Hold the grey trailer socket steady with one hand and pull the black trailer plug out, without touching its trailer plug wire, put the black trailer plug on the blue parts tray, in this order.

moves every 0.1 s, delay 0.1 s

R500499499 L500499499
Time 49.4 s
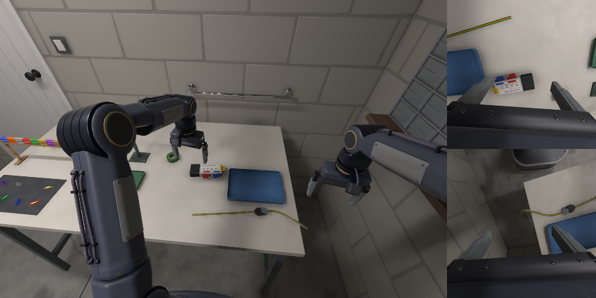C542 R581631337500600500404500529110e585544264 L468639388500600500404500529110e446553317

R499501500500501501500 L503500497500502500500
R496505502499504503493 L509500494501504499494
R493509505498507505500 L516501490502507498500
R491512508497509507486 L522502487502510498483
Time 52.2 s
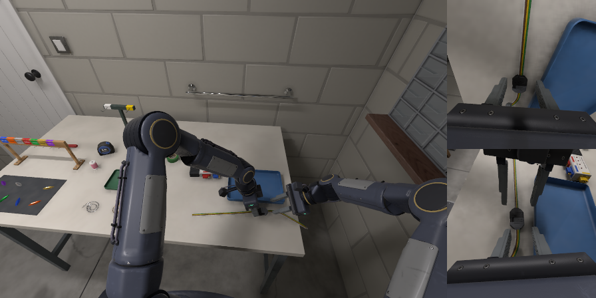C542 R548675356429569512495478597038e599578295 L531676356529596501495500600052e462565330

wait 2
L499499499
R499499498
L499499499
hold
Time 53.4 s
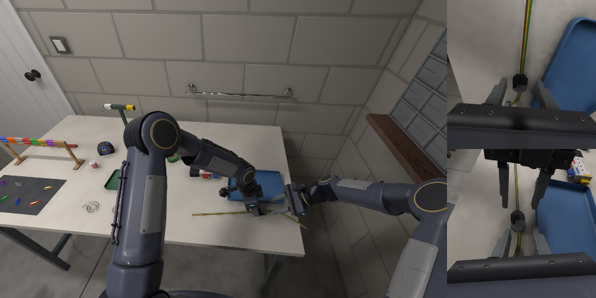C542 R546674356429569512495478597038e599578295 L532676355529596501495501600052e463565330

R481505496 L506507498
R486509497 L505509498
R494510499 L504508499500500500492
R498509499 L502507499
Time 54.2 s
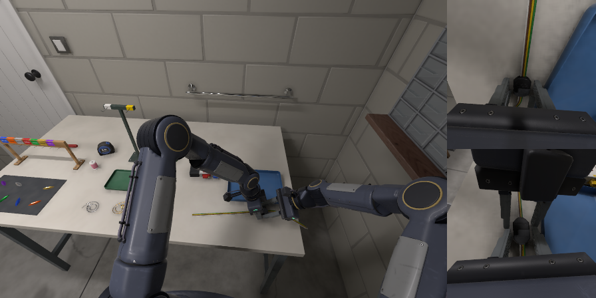C542 R539680355428569512495478597037e597581298 L535681355529596502495500600037e468569332

R499513499
R499514500
hold
R500514502501501498500
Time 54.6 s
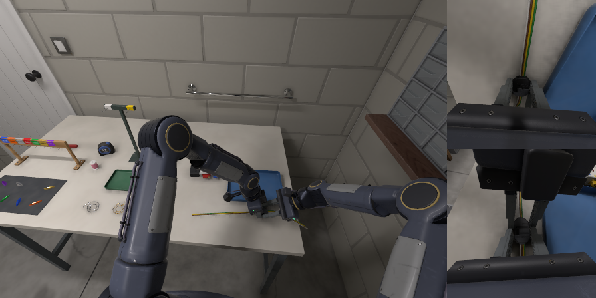C542 R539680355427568511495479598032e598582299 L535682356529596502495500600032e468569333

hold
hold
hold
R499514502 L496500500
L494500500
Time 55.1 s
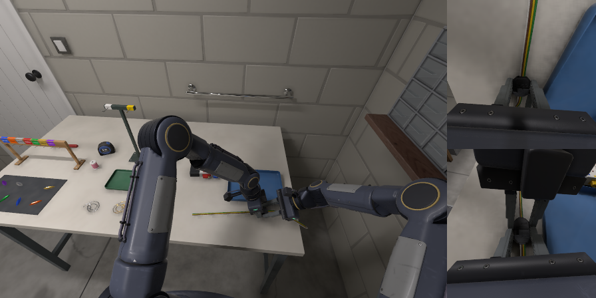C542 R539680355427567511495479598032e598582299 L535681356529596502495500600032e468569334

L492500501500503501500
L491500501500504501500
R500514502 L491500500500498501500
L490500500500492501500
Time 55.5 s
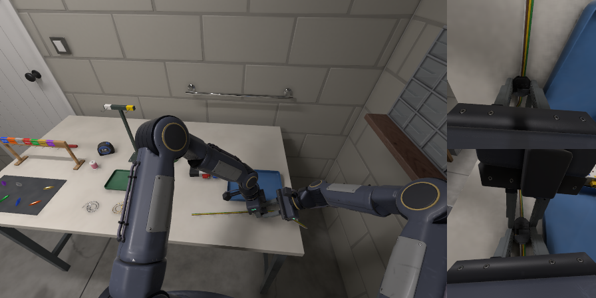C542 R539680355427567511495479598032e598582299 L534681356531595501498500600032e466570334

L490500500500498502500
L489500501500506502500
L489500500500501502500
L489500499500493502500
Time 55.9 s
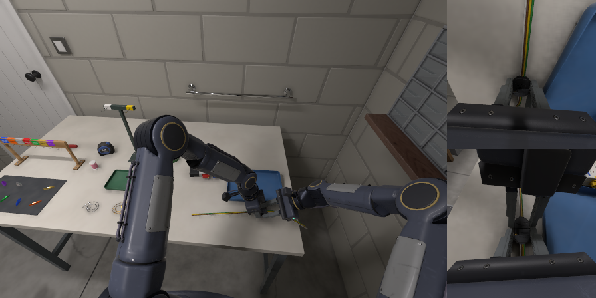C542 R539680355426567510494479597032e598582299 L534681356531595501498500600032e465570334

L489500500500497503500
L490500501500506503500
L492500501500501502500
R499513502 L497500500500493501500
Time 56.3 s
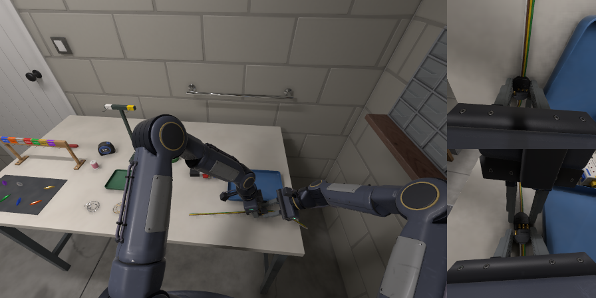C542 R540680355427567510494479598032e598582299 L532681356529596501498499600032e465569334

L497500499500495500500
L496500499500502500500
hold
L499500500500502500500
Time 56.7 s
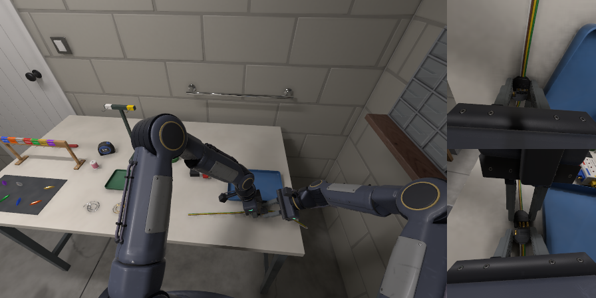C542 R539680355427567511494479598032e598582299 L531681355529596503494499600032e466568333

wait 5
L500501501
hold
hold
R499513502501501498510 L499496502500498500500
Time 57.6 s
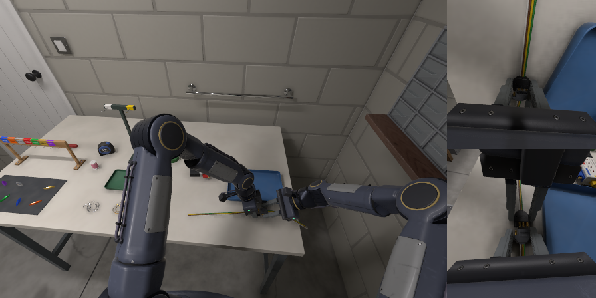C542 R539680355427567511495479598032e598582299 L531681356529596502495499600032e465568333

R499512502 L498489503500496500500
R499509502 L496479505500494500500
R500504502502501497512 L494471507500492500500
R503495497502498495500 L491461509500488500500
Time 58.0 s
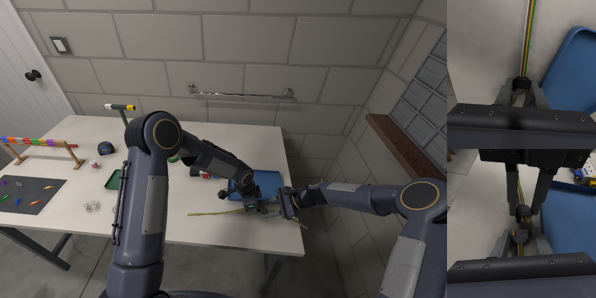C542 R539680356427568511495479598042e598582299 L530675357529596504488499599032e464565330

R508484495503495494518 L487452511500486500500
R513471493504491493500 L482450515500485500500
R518466491504489491500 L479457519500484500500
R519466488504488491500 L482481528500484500500
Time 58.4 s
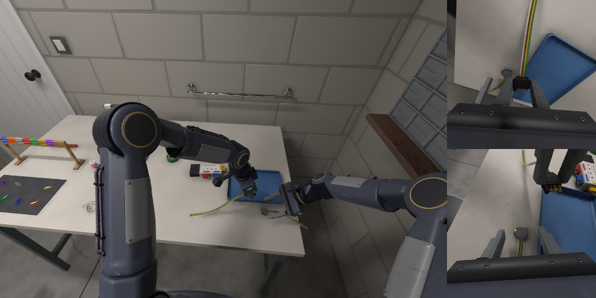C542 R543671353432573508484476596060e596575295 L523656362528596510468499595032e457554320

R520467484504487491500 L489503537500484500500
R521468480504487491500 L502523539500484500500
R521470477504488491500 L513532535500485500500
R520474477503489491500 L519534529501486500500
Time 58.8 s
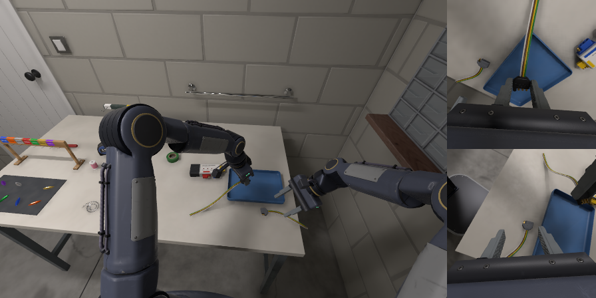C542 R552658346442581501464473589060e593562286 L521659377525596515447500585032e458556322

R516480479502490492500 L520528523501488500500
R512484483502491494500 L518522518501490500500
R509488487501494496500 L513516513501493500500
R505494492500497498500 L507508506501496500500
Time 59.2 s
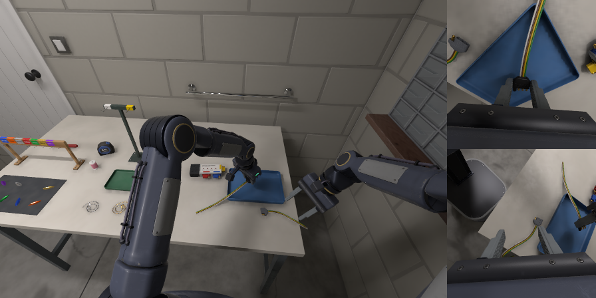C542 R559650339451587497450474583060e591554277 L529670387521596519433500575032e471566330

hold
L500500499
hold
hold
hold
